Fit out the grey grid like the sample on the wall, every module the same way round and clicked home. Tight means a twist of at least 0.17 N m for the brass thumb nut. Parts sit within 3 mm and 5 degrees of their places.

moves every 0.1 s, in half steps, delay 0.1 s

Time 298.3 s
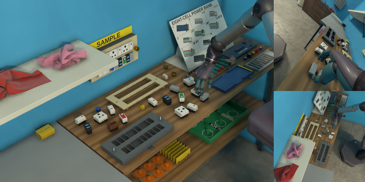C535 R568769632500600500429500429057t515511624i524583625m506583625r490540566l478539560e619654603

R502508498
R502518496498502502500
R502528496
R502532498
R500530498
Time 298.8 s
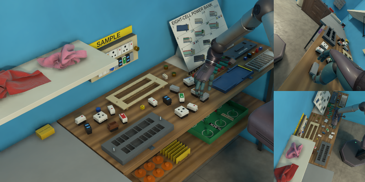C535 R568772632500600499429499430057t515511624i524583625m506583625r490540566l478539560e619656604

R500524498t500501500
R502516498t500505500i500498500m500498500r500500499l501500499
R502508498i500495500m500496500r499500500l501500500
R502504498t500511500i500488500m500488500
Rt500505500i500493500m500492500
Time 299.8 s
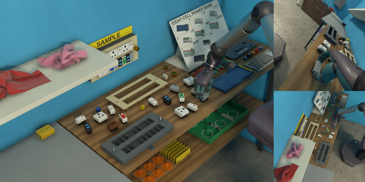C535 R567777632499600499429499430041t515520624i523576625m506576625r490540563l479539558e619660606

R502494498r500500497
R502470498r500500497l500500498
R498442494500504500500t501514497r500500497l500500498
R477420475502524500500
R449418451502550500500i499493499m500494498r500501497l500501498e497410444
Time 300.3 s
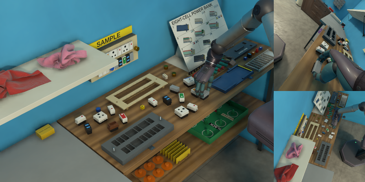C535 R567771631499600500427499431041t515520624i524575625m506575625r490540559l479540554e620657605

R418440424500580500500e490408434
R399466405500600500500
R392486396500606500500r499501499l500501499
R394492394500602500500
R404494399500590500500
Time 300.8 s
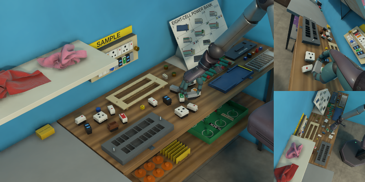C535 R547762613499600500401500489040t515520624i524575625m506575625r490542557l478541552e618639592

R413494405500578498500r500502499
R411490403500572498500
R400486395500570500500e444568537
R390484388502566502500e394556506
R388488388502560502500e362546475
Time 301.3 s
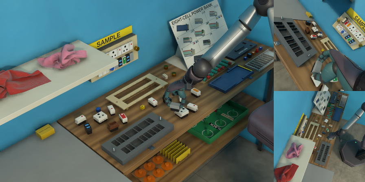C535 R526760591501600499412501547040t515520624i524575625m506575625r490543556l478542551e616647597

R386492388502550502500e353540454
R386496390502540500500e357544442
R392500400502524500500e375546441
R403506413500512500500
R424510434
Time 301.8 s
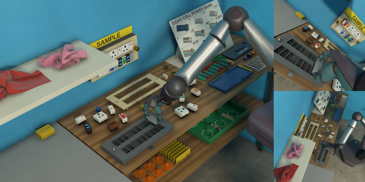C535 R500759567501600500431500572040t515520624i524575625m506575625r490543556l478542551e586657589

R445514453
R469510474
hold
hold
hold
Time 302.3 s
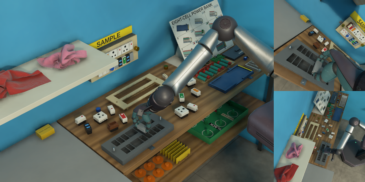C535 R491762559500600500431500573040t515520624i524575625m506575625r490543556l478542551e575663581

R502506502498504498500
R502514504498506496500t502521495i499489498m499490497
R502522504t502525494i499487498m499488497
R502522502t502526493i499486497m499487497
R502522500
R502524498
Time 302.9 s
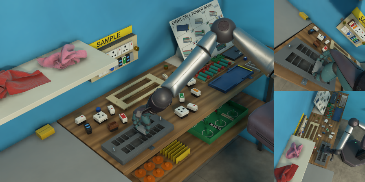C535 R491765559502600499433502574040t515520624i524575626m506575625r490543556l478542551e573665581

R502524498
R502522500
R502520500
R502520500
R504520500
